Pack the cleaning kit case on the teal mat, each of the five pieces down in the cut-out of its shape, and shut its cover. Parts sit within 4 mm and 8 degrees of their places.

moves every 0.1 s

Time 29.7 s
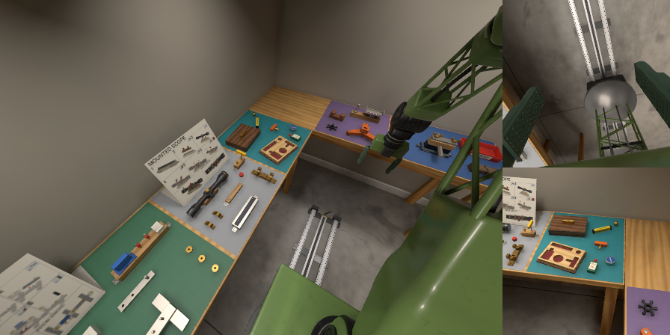C550 R633648376500600500585500447104e601491316

hold
B502500502
B508500508
B516500517
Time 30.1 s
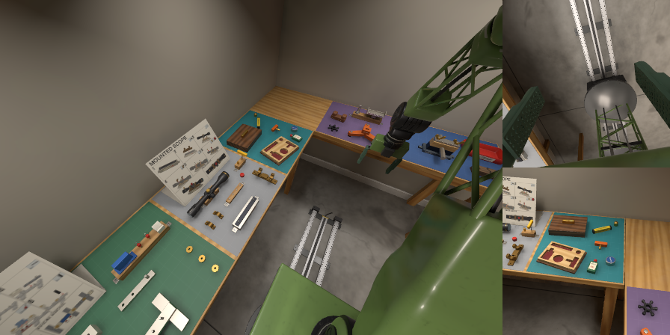C549 R633648376500600500585500447104e601491315

B524500525
B531500532
B538499540
B544497547
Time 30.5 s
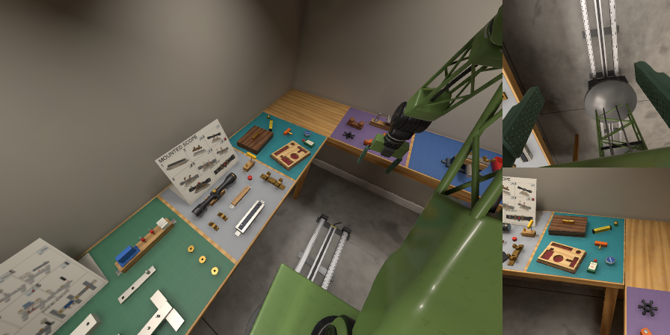C549 R633648376500600500585500447104e601491313

B550495552
B554493557
B557490562
B558487566
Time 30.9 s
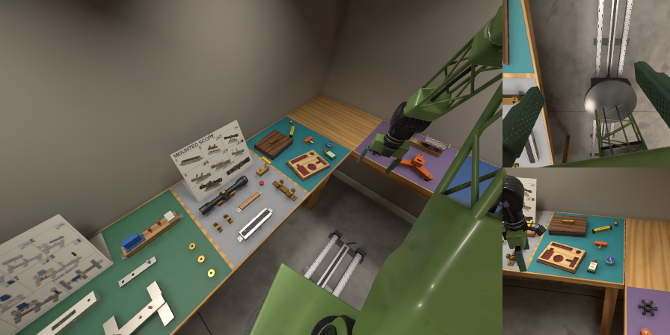C550 R633648376500600500585500447104e601491313

B558485568
B558482569
B556478570
B553476569
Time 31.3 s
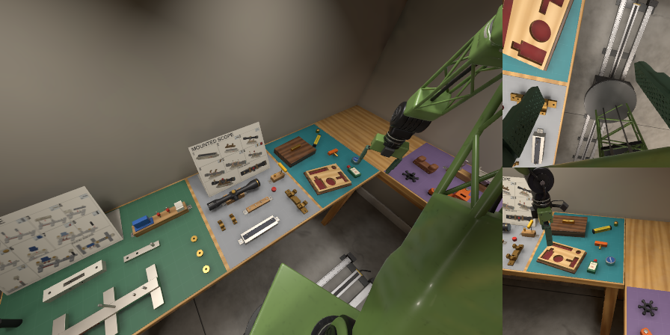C550 R633648376500600500585500447104e600491313

B549475568
B544474565
B539474562
B534475557
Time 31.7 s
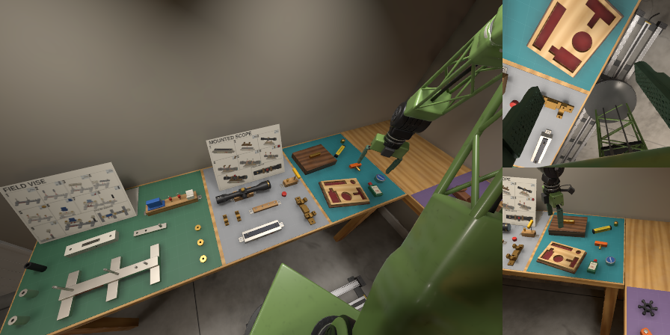C550 R633648376500600500585500447104e601491314

B529477552
B524480546
B519482540
B514485533
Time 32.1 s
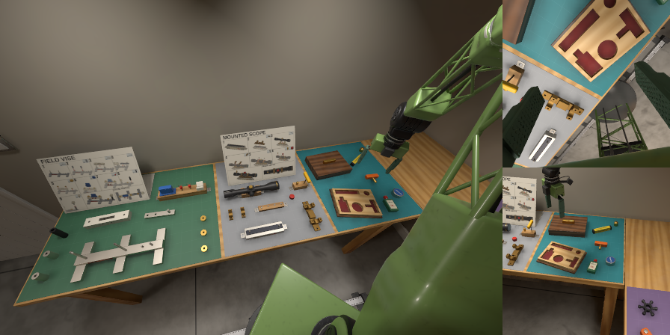C550 R633648376500600500585500447104e601491315

B510489525
B507493517
B504496508
hold
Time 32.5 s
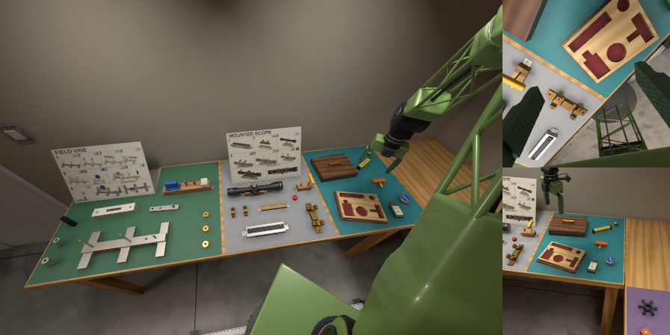C550 R633648376500600500585500447104e601491316

hold
hold
hold
hold
hold
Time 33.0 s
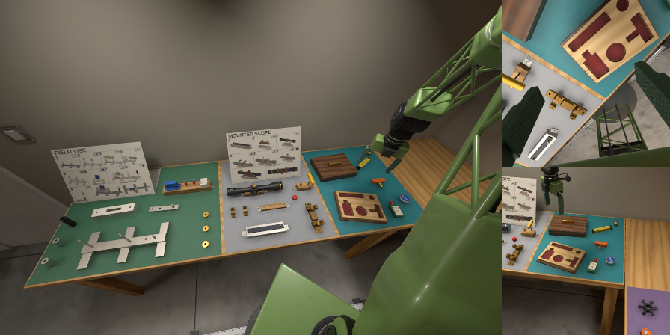C550 R633648376500600500585500447104e601491316

R500503500e500503500
R500509500e500509500
R500515500e500515500
R500519500e500519500
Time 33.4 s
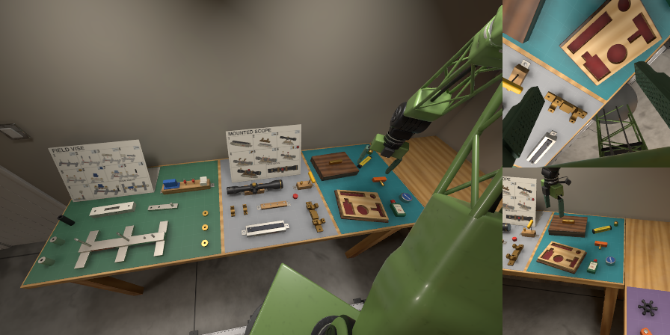C550 R633648376500600500585500447104e601490316

R500523500e501522501
R500527500e502524504
R500525500e501522503
R500519500e500520500
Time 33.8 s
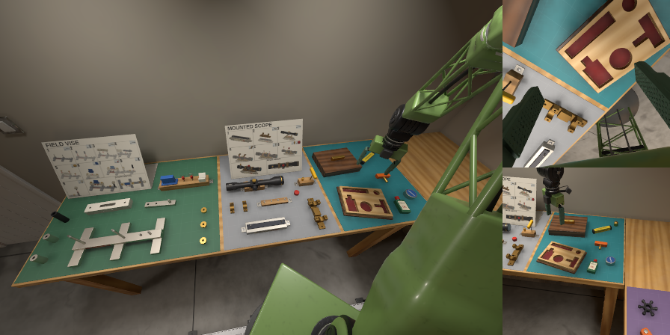C550 R633650376500600500585500447104e601491317

R500518500e499519499
R500520500e500520500
R500520500e500520500
R500520500e500520500
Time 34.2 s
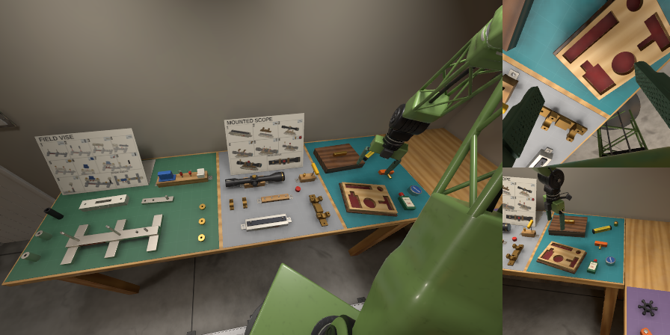C550 R633650376500600500585500447104e601491317

R500519500e500520499
R500520500e500520499
R500520500e500520500
R500520500e500520500
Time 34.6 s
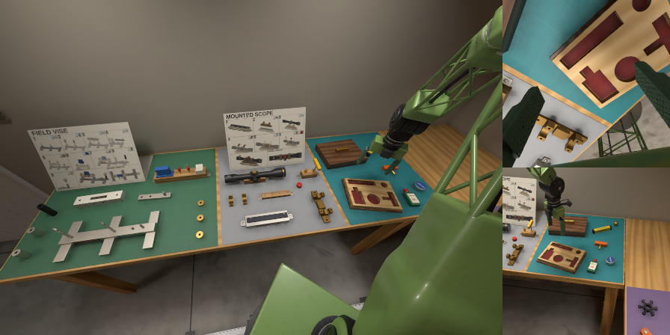C550 R633650376500600500585500447104e601491317

R500520500e500520500
R500520500e500520500
R500520500e500520500
R500520500e500520500
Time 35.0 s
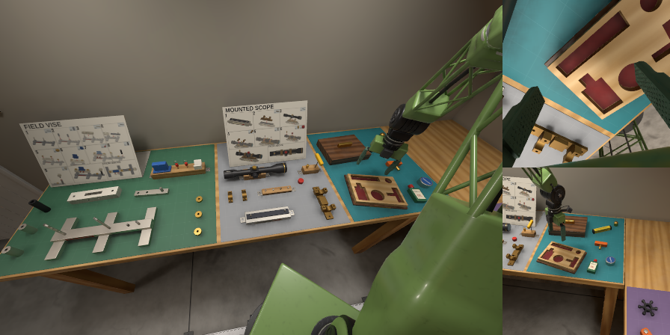C550 R633650376500600500585500447104e601491317

R500520500e500520500
R500518500e499519499
R500513500e498517496
R500507500e498510496
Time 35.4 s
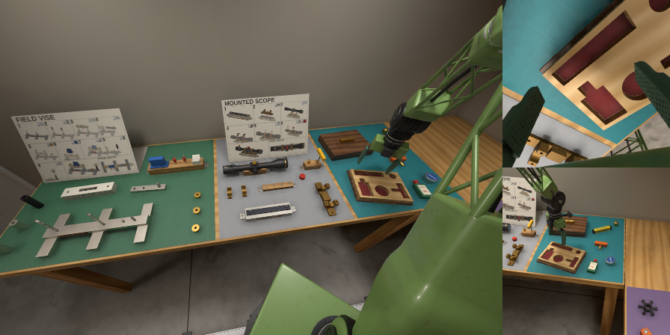C549 R633648376500600500585500447104e601490317

hold
hold
R507501497500499500462
R517503494500497500500
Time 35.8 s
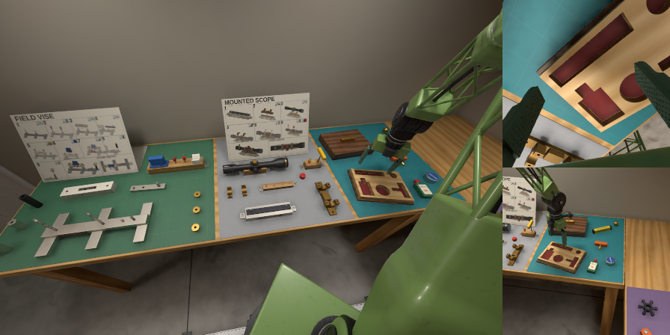C550 R635648375500600500586500448101e602491316

R532504489500494500500
R545504485500490500500
R552505482500487500500
R554505482500485500500
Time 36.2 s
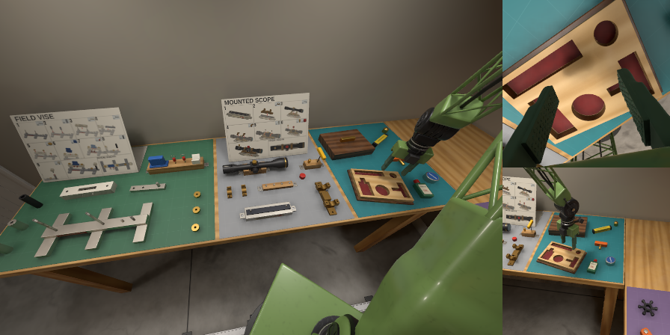C550 R654650368500600500593500463066e612493313

R554505482500484500500
R555505481500484499500
R554508481500484499500
R552511483500485500500
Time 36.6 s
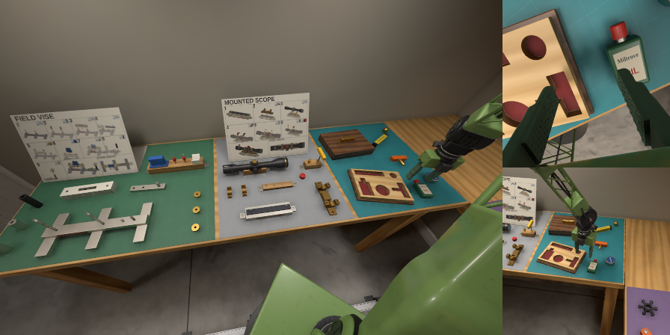C550 R678653360499600500599501487066e627498308

R542518486500489500500
R530524489500492499500
R516521495
R506515498500498499500
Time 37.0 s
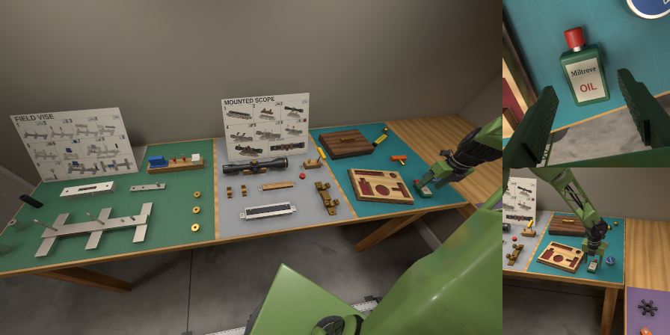C550 R689661356500600500600500497066e639505309

R500507500
hold
hold
R500501500
R500503501
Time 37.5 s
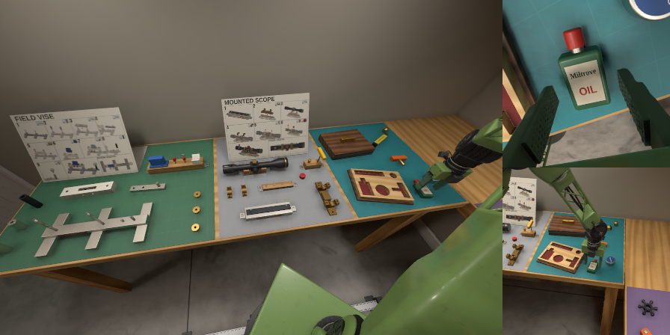C550 R689663356500600500600500498066e640506309

R500505501
R499506501
R499505500
R500505500
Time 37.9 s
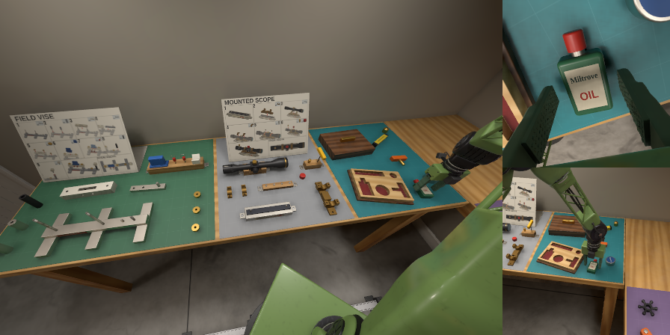C550 R689665356500600500600500498066e640507310

R501505500
R500506500
R500505500
R500503500
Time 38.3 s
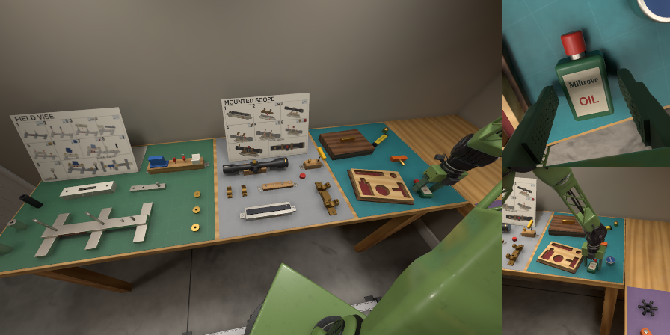C550 R689667357500600500600500498066e641508311

hold
R499500500500500500468
hold
R500501500
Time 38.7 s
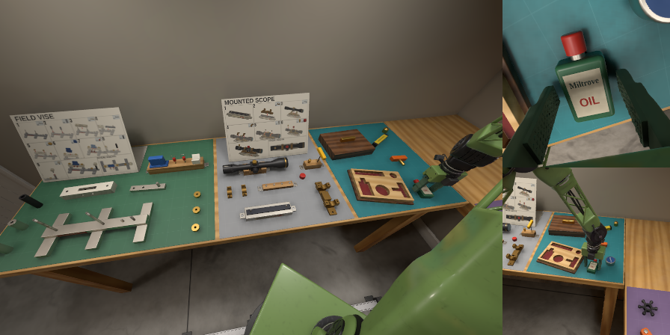C550 R689667357500600500600500498059e642508312

hold
hold
R500500500
hold
hold
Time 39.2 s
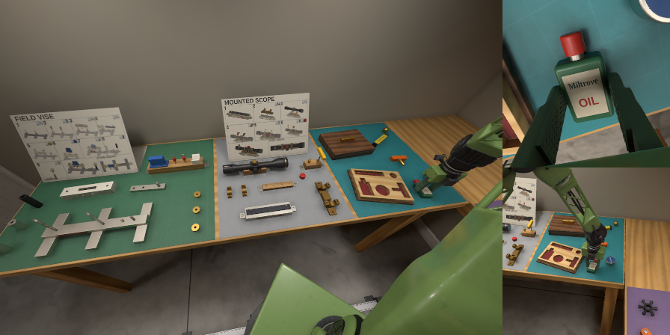C550 R689668357500600500600500498045e642509312

R500492500
R498482500499501500500
R489469500
R478462501500501500500
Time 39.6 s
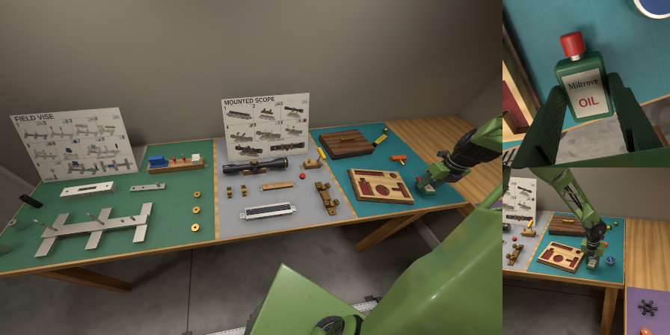C550 R687660357500600500600500497045e637504309

R462468500
R448481500500501501500
R441492501500502501500
R440497500500503500500
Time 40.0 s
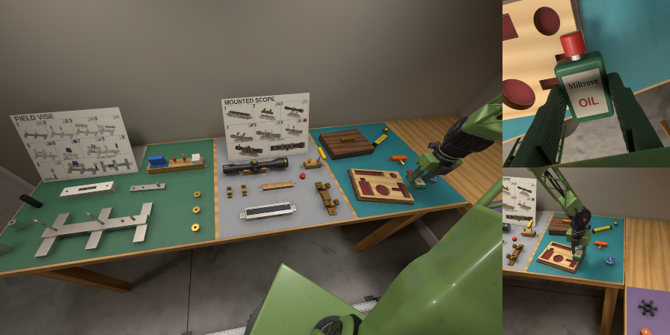C550 R666651357500600500600500495045e622494306

R440500500
R440501500500502501500
R441501500500502501500
R443503500
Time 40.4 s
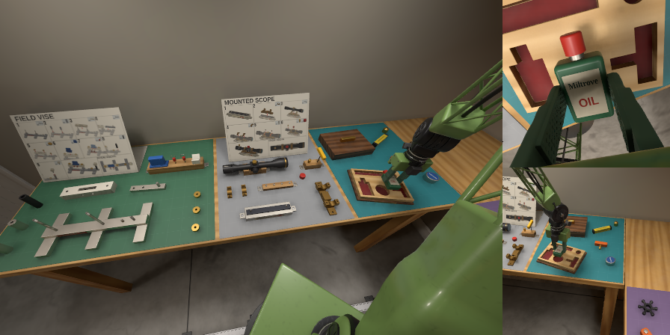C550 R640651357500600500600500491045e607488308

R451510501500501501500
R464516501
R481517500
R494513500
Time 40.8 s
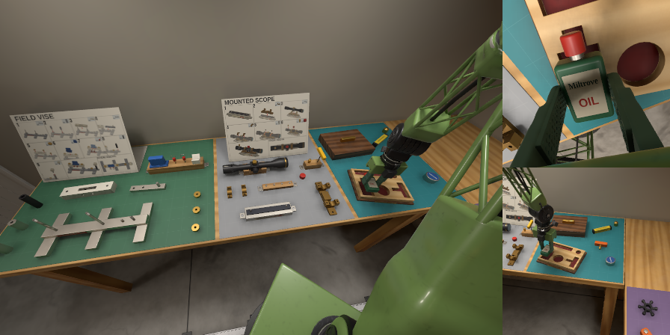C550 R624656357500600500600500490045e600489313

R500507500
hold
hold
R500500500
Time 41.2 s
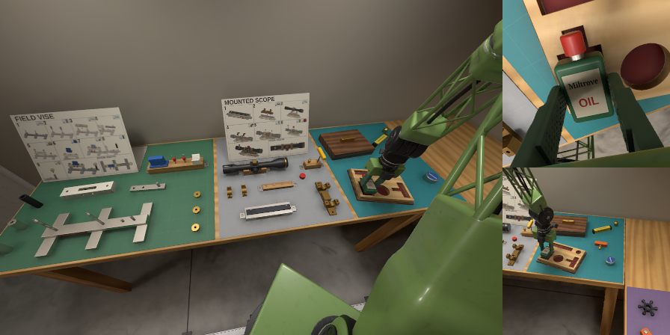C549 R624658358500600500600500490045e601490315

R500501500
R500502500
R500504500
R500505500
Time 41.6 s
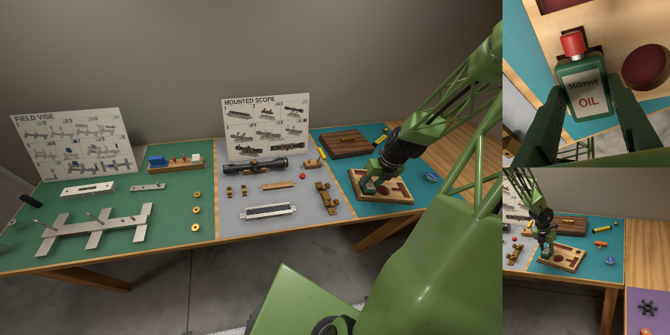C550 R624659357500600500600500490045e602491315

R500505500
R500505500
R500505500
R500505500
